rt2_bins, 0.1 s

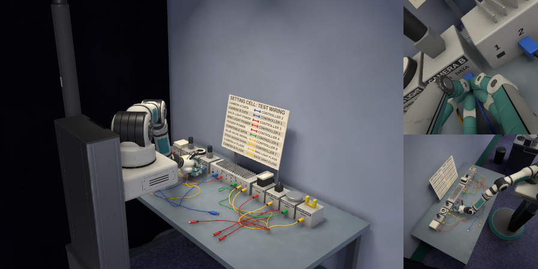R 689 446 863, 89 -1 -46, -46 -2 -89, 5, tips 0 -9 146, 11 -4 147, 8 8 146, -9 8 146, -11 -4 147. Base. Camera -479 -1040 1748, 58 74 -34, 78 -62 0

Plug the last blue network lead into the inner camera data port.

0 128 128 128 128 128 128 231 128 126 127 131 127 127 130 131 128 126 131 128 125 128 128 128 128 128
